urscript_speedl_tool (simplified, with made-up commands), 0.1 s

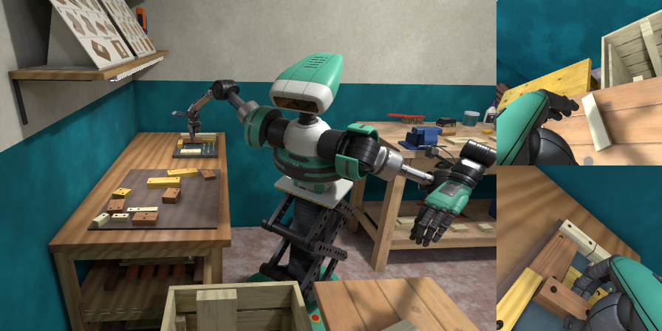R -322 591 1849, -1 100 0, -11 0 99, 22, tips 15 29 124, 24 65 125, 7 65 125, -10 43 56, -22 42 51. L 470 449 688, -1 100 -1, 85 2 53, 96, tips 15 12 123, 21 -106 124, 4 -106 125, -13 -107 122, -28 -104 102. Base. Camera 649, 1 38 92, 100 -3 0

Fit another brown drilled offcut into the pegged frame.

right: speedl(in_tool([0.004, 0.003, 0.003, 0.00, 0.00, 0.00]), a=5)
right: rq_move(236)
right: set_thumb([0.000, 0.000, 0.000])
right: set_index([0.000, 0.000, 0.000])
right: set_middle([0.000, 0.000, 0.000])
right: set_ring([0.000, 0.000, 0.000])
right: set_little([0.000, 0.000, 0.000])
left: speedl(in_tool([0.000, 0.000, 0.000, 0.00, 0.00, 0.00]), a=5)
left: rq_move(0)
left: set_thumb([0.000, 0.000, 0.000])
left: set_index([0.000, 0.000, 0.000])
left: set_middle([0.000, 0.000, 0.000])
left: set_ring([0.000, 0.000, 0.000])
left: set_little([0.000, 0.000, 0.000])
set_base([0.000, 0.000, 0.00])
